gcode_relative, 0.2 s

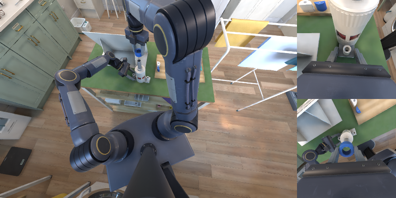R 496 -128 272, 0 0 -100, -77 -64 0, 46. L 524 -72 18, -39 -59 -70, -83 55 0, 51. Base. Camera 28 -20 698, 36 -13 -92, -34 -94 0

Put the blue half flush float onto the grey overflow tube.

T1 G91 G1 X-2.6 Y2.7 Z-22.8 A0.0 B0.0 C0.0 S36.0
T2 G91 G1 X0.0 Y0.0 Z0.0 A0.0 B0.0 C0.0 S41.3
